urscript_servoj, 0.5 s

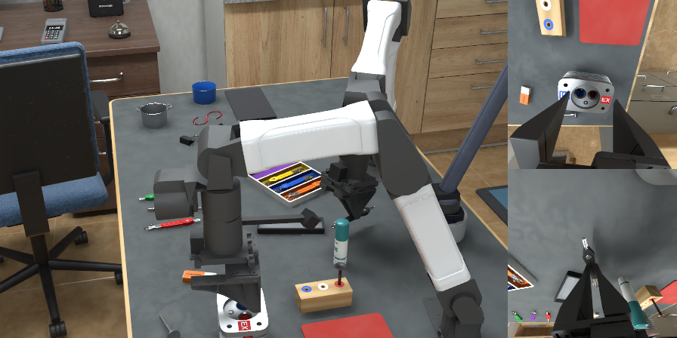R joints 68 6 115 47 97 34, 172 -19 43, 19 14 -97, -55 83 1, 12. L joints 1 26 73 82 92 0, 399 298 121, -1 3 -100, 1 100 3, 75. Camera 451 1118 815, -6 -86 -50, -100 7 -1
servoj([1.1836, 0.1076, 2.0113, 0.8189, 1.6995, 0.5870]) # right
rq_move(213) # right
servoj([0.0196, 0.4528, 1.2688, 1.4355, 1.5987, 0.0087]) # left
rq_move(0) # left

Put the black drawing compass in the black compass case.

servoj([1.0042, 0.1477, 1.9598, 0.8536, 1.7357, 0.7514]) # right
rq_move(247) # right
